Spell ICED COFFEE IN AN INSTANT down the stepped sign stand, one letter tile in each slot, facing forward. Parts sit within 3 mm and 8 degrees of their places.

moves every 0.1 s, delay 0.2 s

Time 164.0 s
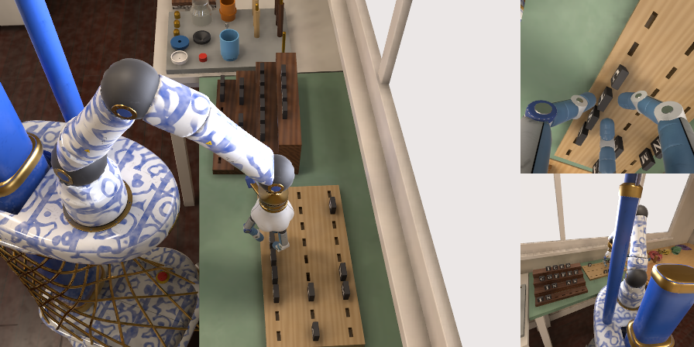C554 R512780403500600501600500505030t500477647i520511647m481511646e454661407

R506514477
R502513490
R500509498
hold
hold
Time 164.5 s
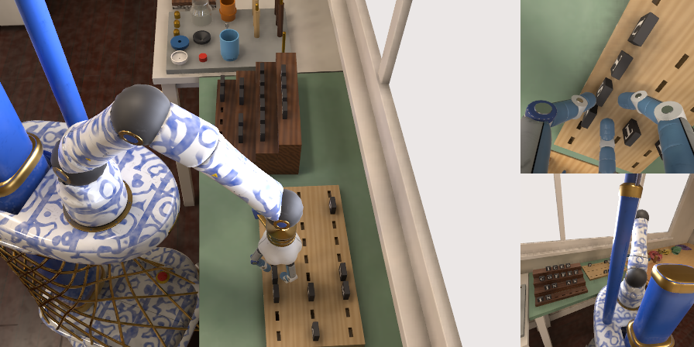C554 R516785389500600501600500505030t500477647i520511647m481511646e458666398

hold
R500505500
R499511501
R499515500499500500500
R500516500t500503500i497498500m502499500
R500513500t500505500i495497500m504498500
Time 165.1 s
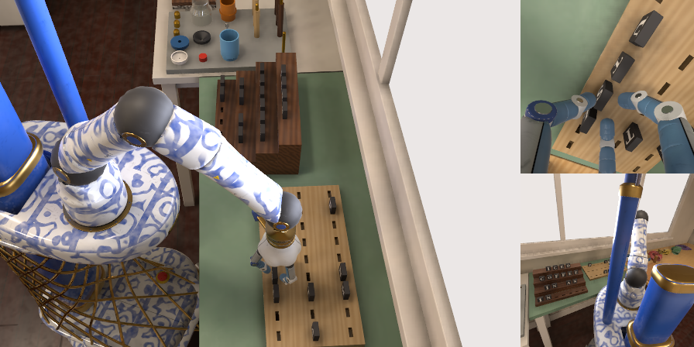C554 R516788390500600501600500505030t500477647i520511647m481511646e460668398

R500509500t500505500
Rt500505500i495497500m504497500
R500501500t500505500i495497500m504497500
Rt500503500i495497500m504497500
Rt500500499i499499500m505497500
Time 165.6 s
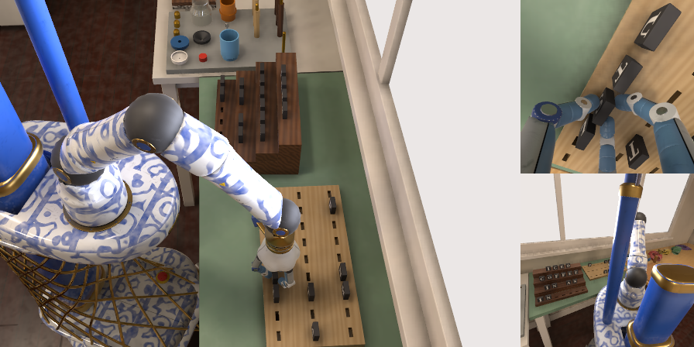C554 R516794390500600500600500505020t500482647i515509647m484509647e463670397

Rm505497499
Rt500500499i501500499m505496499
R500498500i498498499m501499499
R500492500t500506498i492495496m505496497
R500484501t500511495i487492493m510493493
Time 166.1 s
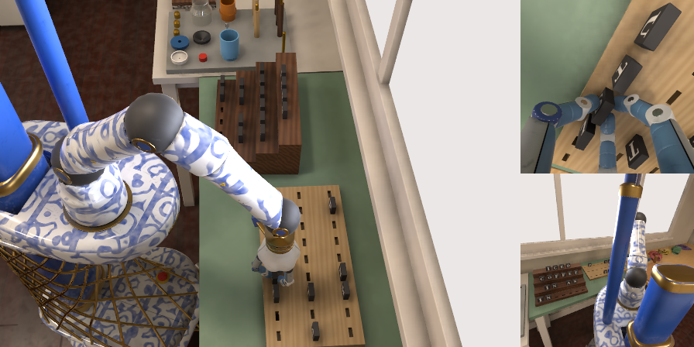C554 R516794390500600500600500505015t500481647i513508647m489507647e463670397

R499473504t500514493i485491491m514491491
R498465509t500513494
R495463519i492492494m510492493
R492467530501500501500m509492494
R489475542i492491494
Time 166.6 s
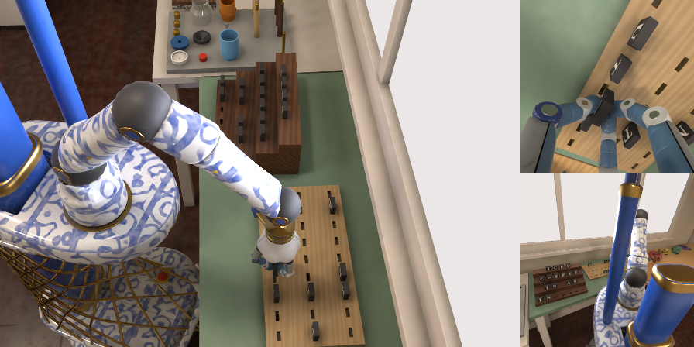C554 R515783391500600499600500505007t500483646i506506644m494506644e458665400

R487481550
R486487555500501501500
R486492557i490492493m510492493
R486496558501501502500
R485497558e497497515
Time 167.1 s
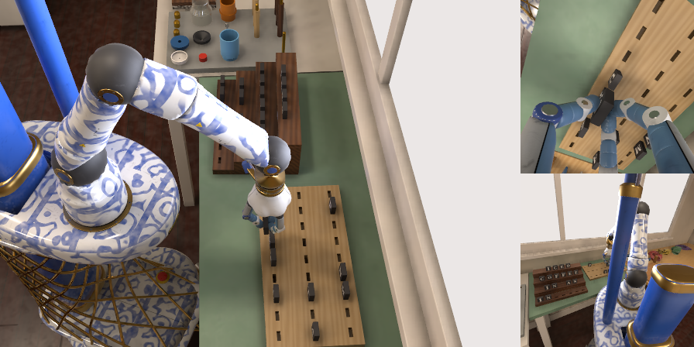C554 R509771413500600499600500504007t500483646i506506644m494506644e448656412

R485498558501500502500
R485498557
R485498558500501502500
R484497558
R484497557501501502500
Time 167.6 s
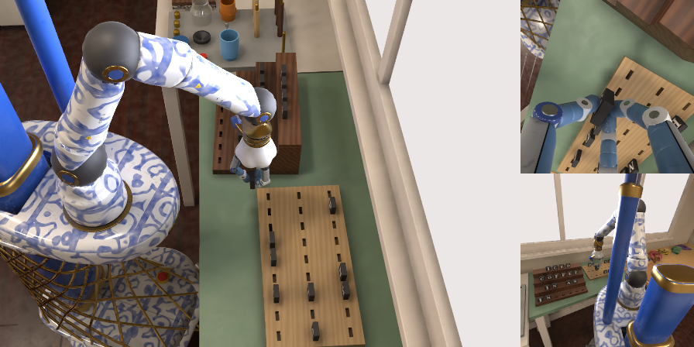C554 R502770443498600500600502503007t500483646i506506644m494506644e446654422

R485498556
R485498557501501502500
R485498557
R485498557
R484499558501500501500
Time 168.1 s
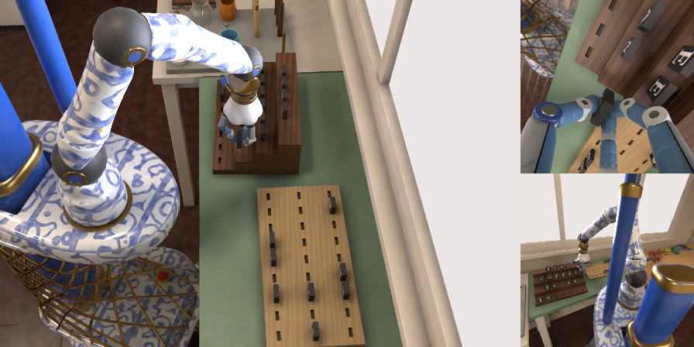C554 R494768473495600499600505501007t500483646i506506644m494506644e449656432

R484501557
R485504556500501501500
R486509553
R487516549
R489522540501500500500
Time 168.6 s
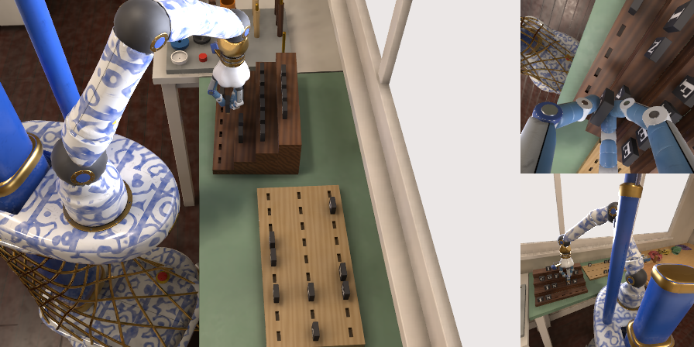C554 R487769502493600499600507501007t500483646i506506644m494506644e455661446

R492527529
R496531516
R498531507501500500500
R500524501
R500516499
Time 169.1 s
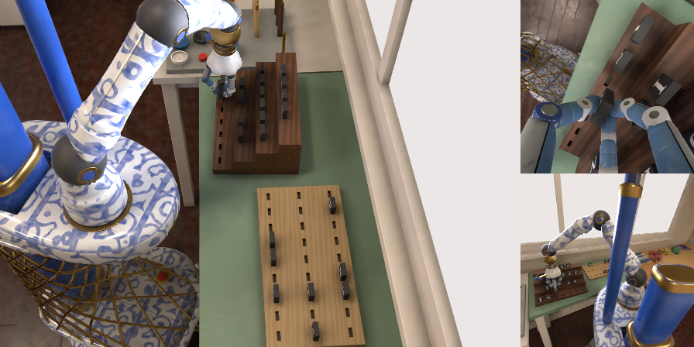C554 R482780521493600499600507500007t500483646i506506644m494506644e460672461

R500507499
hold
hold
R500500500
R500502500
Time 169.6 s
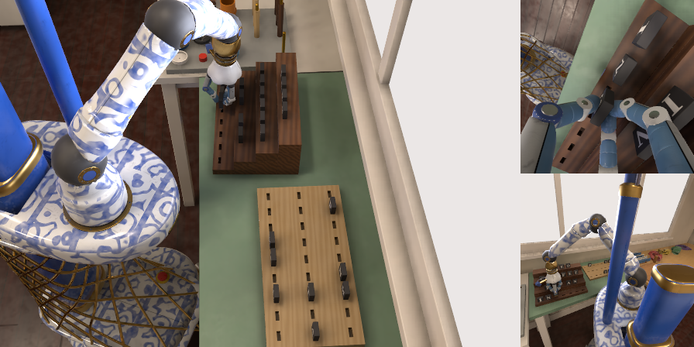C554 R481788522492600500600508500007t500483646i506506644m494506644e463675463

R500505500
R500506500
R500506500
R500505499
R500505499
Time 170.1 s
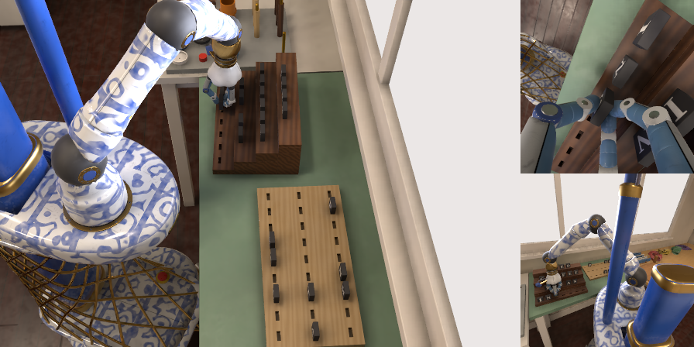C554 R481790522492600500600508500007t500483646i506506644m494506644e463676464

R500506500
R500506500
R500505500e504504499
hold
hold
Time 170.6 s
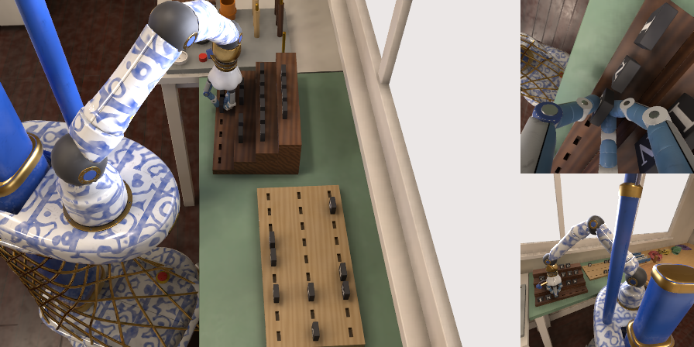C554 R482793522492600500600508500007t500483646i506506644m494506644e464677465

hold
R500500500t500508497i494495496m507495496
R500501500t500502499i498499499m502499499
Rt500499500i501500500m499500500
Rt500499500i501501500m499501500
Rt500498500i502501500m498501500
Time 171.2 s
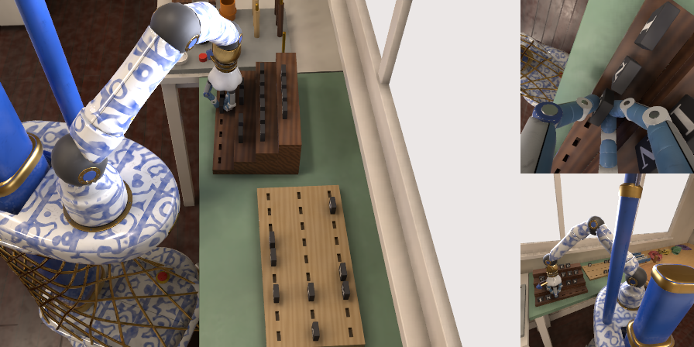C554 R482793522492600500600508500008t500482647i506506644m493506645e465678465

R500499500t500498500i502501500m498501500
R500492500t500494499i510504500m490504500
R500484499t500495500i511504501m490504501
R502472494t500497500i510504502m491504502
R504465486t500501501
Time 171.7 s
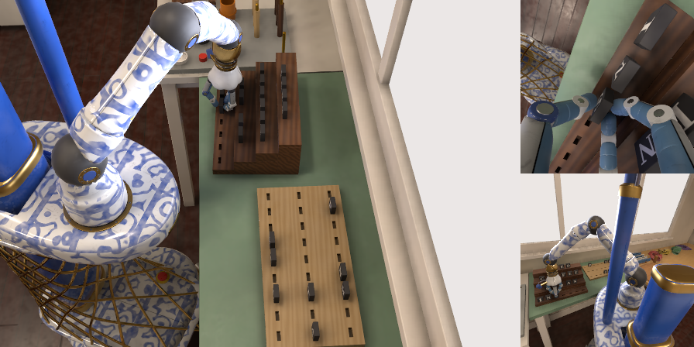C554 R482792522492600500600508500019t500477646i511509644m488509645e465678464

R508466473500499500500t500502500i503501501m497501501
R510475462500499500500
R514485453
R516492447
R516497444499500499500
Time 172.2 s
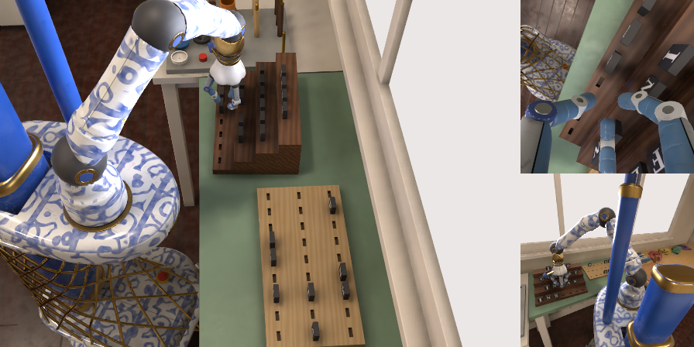C554 R485777509493600501600507501030t500477647i519512646m481512647e460667453

R516499444499499499500
R516500444500499499500
R517500443500499499500
R516500444
R516501444499500499500
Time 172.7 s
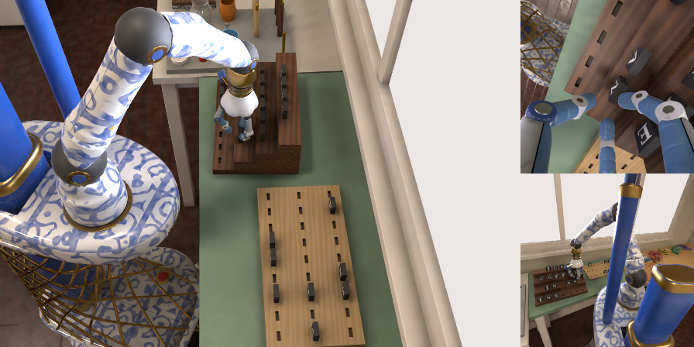C554 R493776480495600501600505502030t500477647i520512646m480512647e455660437

R516501444499500498500
R515500444499499498500
R516500444
R516501444499499499500
R516501444e501502475
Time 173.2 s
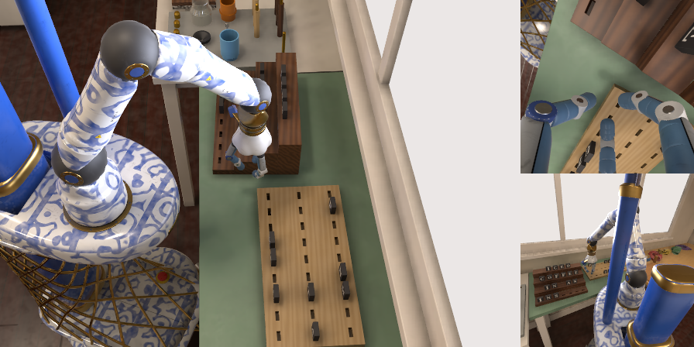C554 R501776451497600501600503503030t500477647i520512646m480512647e452657425

R516500443
R516500443500500499500
R515501445500499498500
R515504446
R514507449
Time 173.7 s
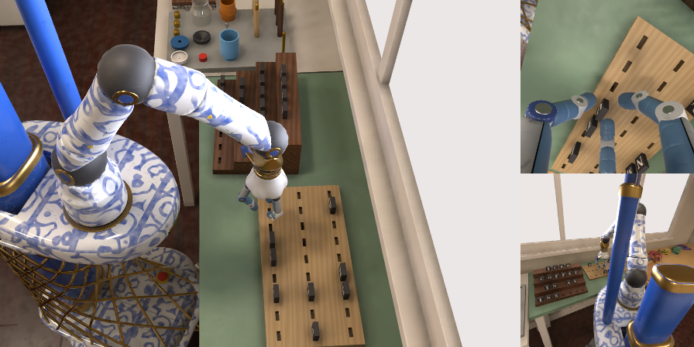C554 R509777422498600501600502504030t500477647i520512646m480512647e452658412

R511515461499500499500
R507520474
R504519487
R501513496
R500506500
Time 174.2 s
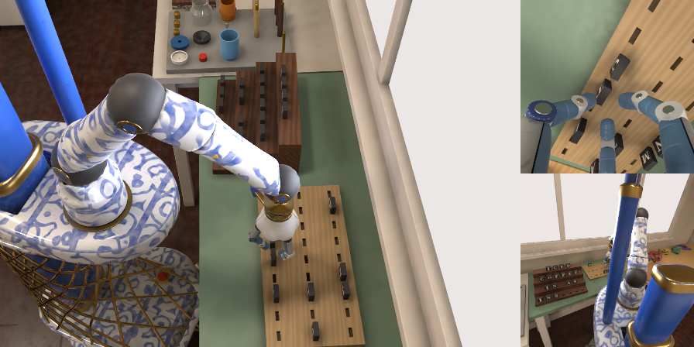C554 R515783401500600501600500505030t500477647i520512646m480512647e457664402

R499502501
hold
hold
R500505500
R500510500
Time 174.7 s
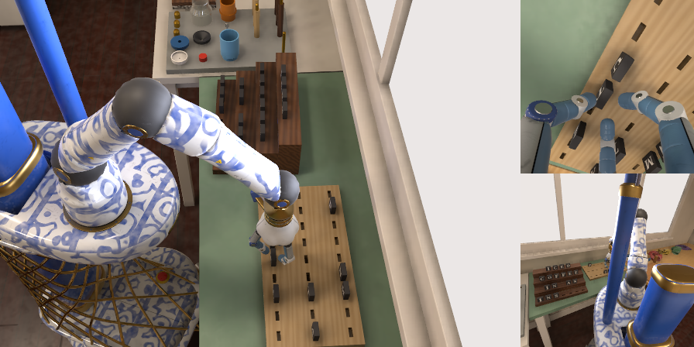C554 R515786401500600500600500505030t500477647i520512646m480512647e459666401

R500515500
R500515500t500503500i498499500m502498500
R500513500t500505500i496498500m504497500
R500509500t500505500
R500504500t500505500i496498500m505498500
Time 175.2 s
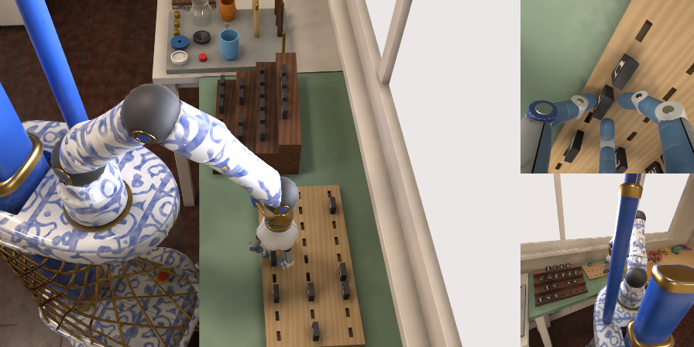C554 R515792401500600500600500505028t500478647i519511646m481511647e462668400

Rt500505500i496497500m505498500
Rt500505500i496497500m505497500
Rt500499500i496497500m501499500
Ri495497499
Rt500499499i495496499
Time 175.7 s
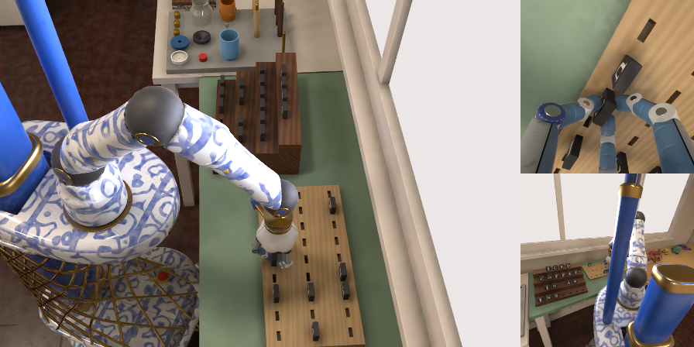C554 R515794401500600500600500505017t500484647i514509647m487509647e463669400

R500499500t500506498i498498498m504497498
R500493500t500511496i494496496m510493495
R500484501t500515494i490493493m515491492
R499472503t500514494i489491493m513490492
R498464507t500514493i492490494m508491494
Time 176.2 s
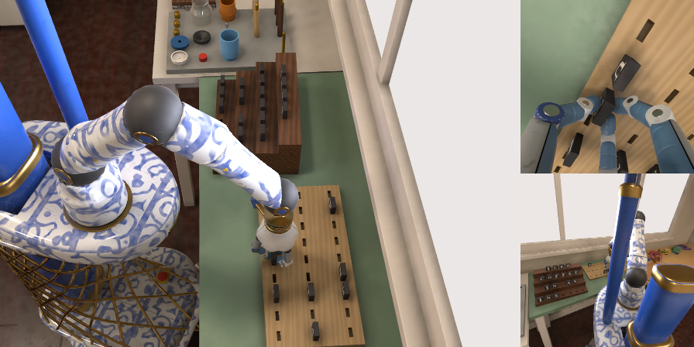C554 R515792401500600500600500505011t500484647i509508645m491508646e463669400

R495463515m505491496
R493467523i494490495m504490495
R490473532500500501500
R488479540
R486486548500501502500i495490495
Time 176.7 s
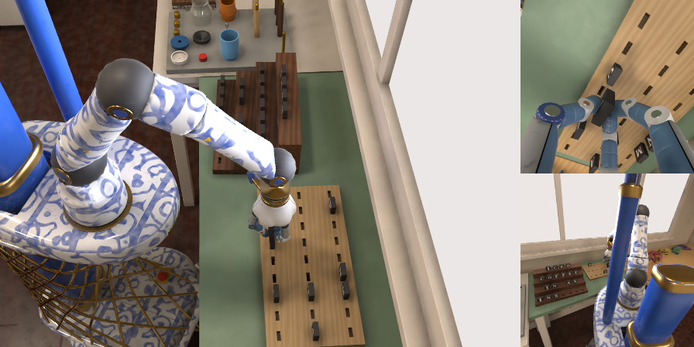C554 R513775408501600500600499505007t500484647i507507644m494507644e453660406

R484491553t500513494i491492494m509492494
R482496556501501502500
R482500556
R482503557501501502500
R483504556500501502500
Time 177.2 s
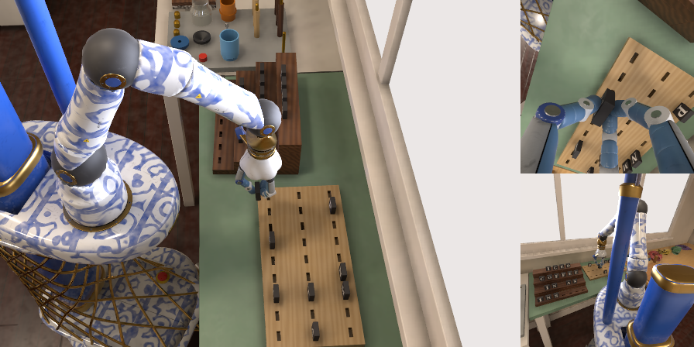C554 R505770435499600500600502504007t500484647i507507644m494507644e447655417

R482504556500501502500
R482504556501501502500
R482504556e512506517
R482505556501500502500
R483505556
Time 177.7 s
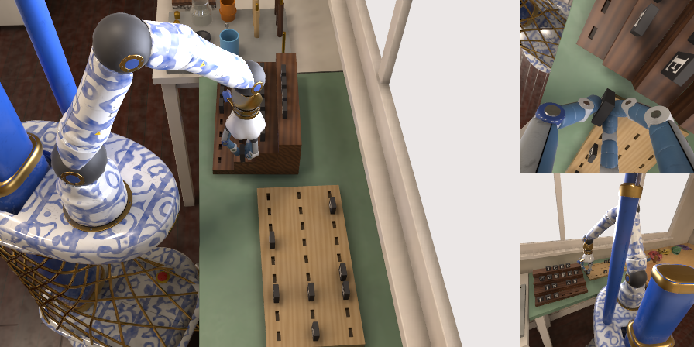C554 R496772464496600499600504502007t500484647i507507644m494507644e449655428

R482505556500501501500
R482504556500501501500
R482505555501501501500
R484510552501501501500
R485516545
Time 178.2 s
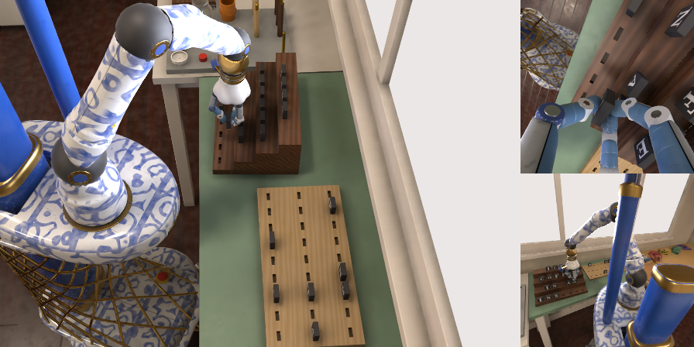C554 R487774493493600499600507501007t500484647i507507644m494507644e455660440

R490524530
R495528515
R499523505m508491494
R500515501
R500507499
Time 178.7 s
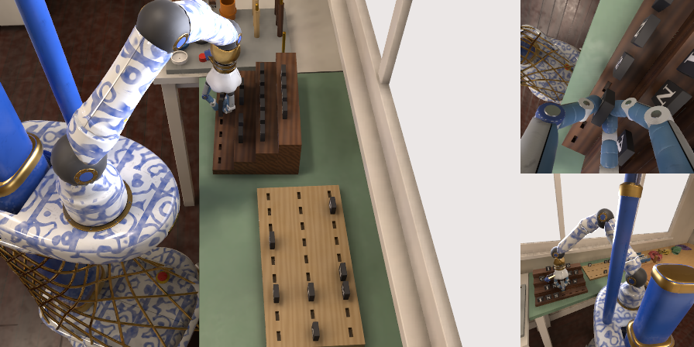C554 R481785510492600499600508500007t500484647i507507644m494507644e461669454

R500502499
hold
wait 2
R500502499
R500505499500500501500
R499506499
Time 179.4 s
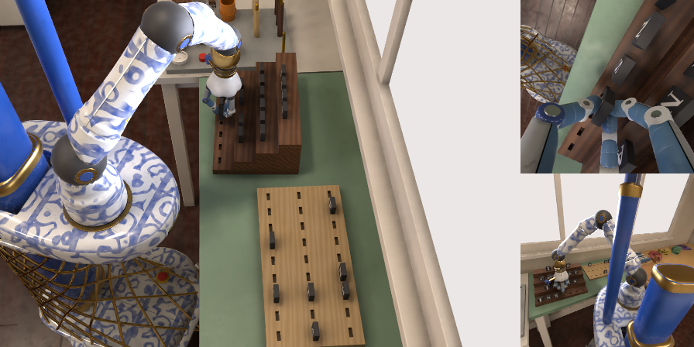C554 R481788510493600500600507500007t500484647i507507644m494507644e463671456

R500506500
R500505500
R500505500
R500506500
R500506500
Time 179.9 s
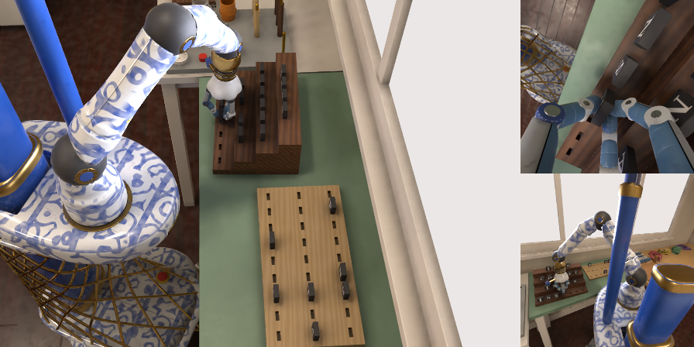C554 R481790510492600500600508500007t500484647i507507644m494507644e464672457

R500505500
R500503499
hold
R500500500
hold
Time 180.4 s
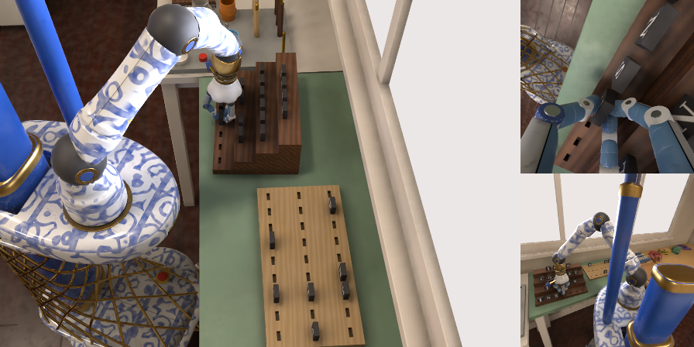C554 R481793510492600500600508500007t500484647i507507644m494507644e465674458

Rt500511495i493493495m506493495
R500500500t500504498i497497498m502497498
R500501500t500499500i501500500m499500500
Rt500499500i501501500m499501500
Rt500498500i502501500m498501500
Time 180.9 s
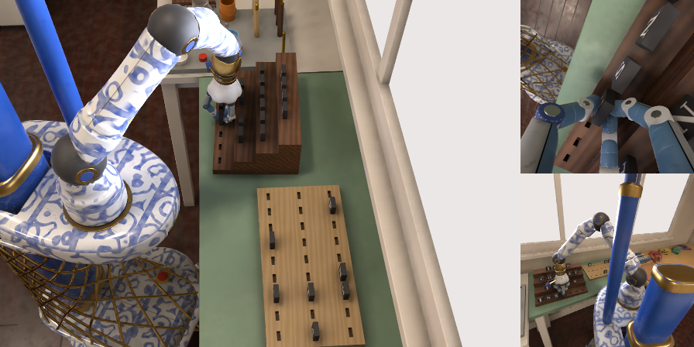C554 R481793510492600500600508500008t500484647i507507644m494507644e465674458

Rt500498500i502501500m498501500
R500499500t500495499i506503500m494503500
R500493500t500494499i509503501m490504501
R500484499t500497500i509503502m490503502
R502473494t500499500i507502502
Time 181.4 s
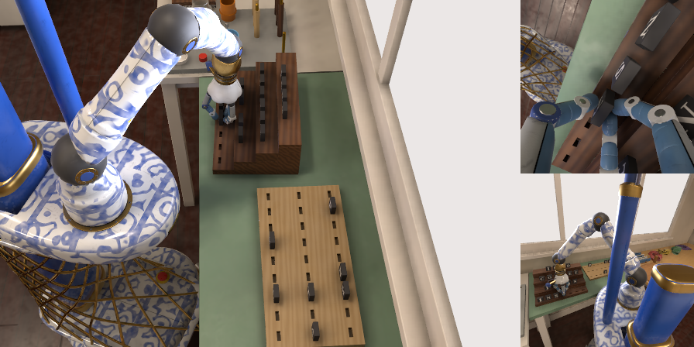C554 R481793510492600500600508500017t500479647i511509644m490509644e465674458

R505464486t500501500m496500501
R510466474
R514474462m498500501
R518485453i501500500e493486467
R520492448500499500500e495489468
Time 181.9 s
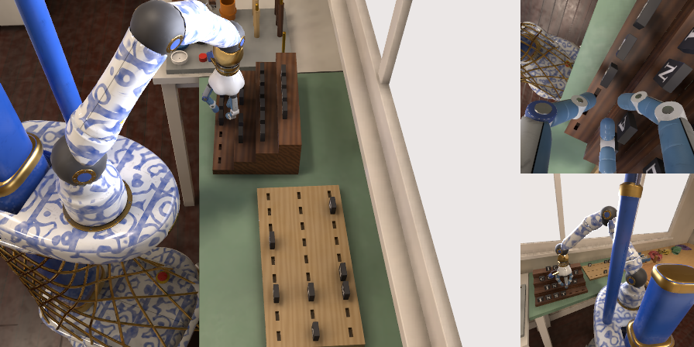C554 R484779502492600500600508500029t500477647i519512646m481511646e460666450

R521497445e495491470
R520499444499499499500e495493473
R520500445
R521500445499500499500
R521500444500500499500
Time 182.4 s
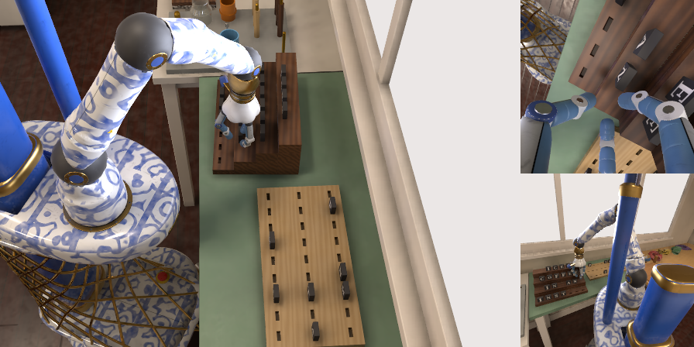C554 R494776475493600500600507501030t500477647i520512646m480512647e456660433

R520500445
R520500444499499499500
R521501444499499498500
R521501445
R520500444
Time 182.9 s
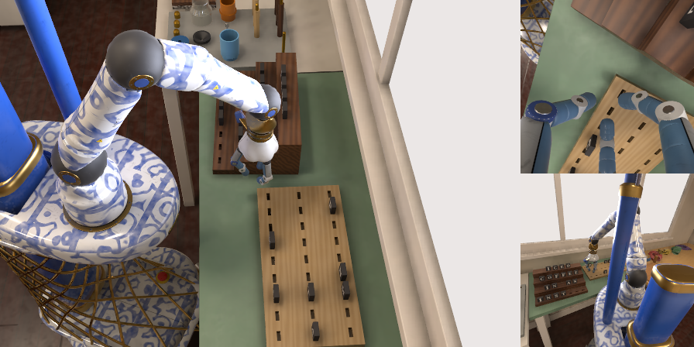C554 R504776446494600500600506502030t500477647i520512646m480512647e455659421

R519500445499500499500
R520501445499499498500
R520501445
R520501445
R520500444500500498500
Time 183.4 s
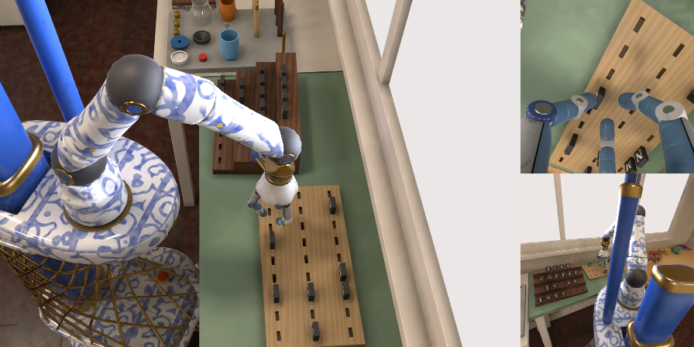C554 R515776417497600500600503503030t500477647i520512646m480512647e456661409

R520500445500499498500
R520501445
R520501445
R520501445499500498500e507520474
R519501446e508522474
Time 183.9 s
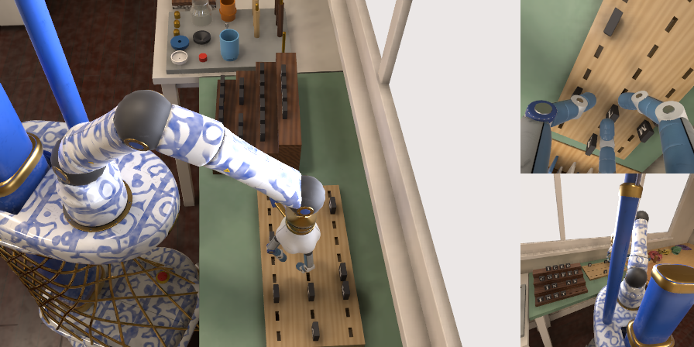C554 R525777388498600501600502505030t500477647i520512646m480512647e460668396

R519503447
R519507450
R515514460499499499500
R510520473
R505519487
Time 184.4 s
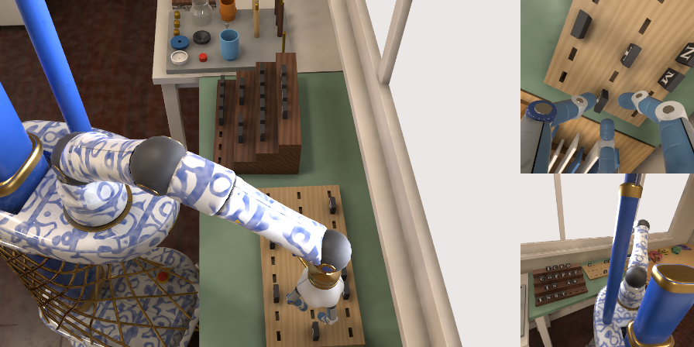C554 R535779361499600501600501505030t500477647i520512646m480512647e465681383

R502515496
R500508500
hold
hold
hold
